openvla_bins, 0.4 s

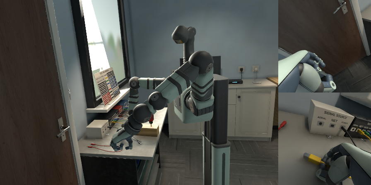R -165 365 1606, -31 95 -7, -62 -15 77, 0, tips 15 31 90, 16 45 92, 6 37 54, -8 34 49. L -68 237 838, 9 91 41, 99 -7 -8, 13, tips 14 -21 91, 14 -58 92, 6 -37 62, -8 -34 56. Base. Camera 739, -8 -96 -25

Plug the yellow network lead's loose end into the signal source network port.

125 124 125 125 130 127 2 128 128 128 128 127 128 128 129 128 128 129 127 128 128 128 128 128 128 44 128 128 128 128 128 128 128 128 128 128 128 128 128 128 128
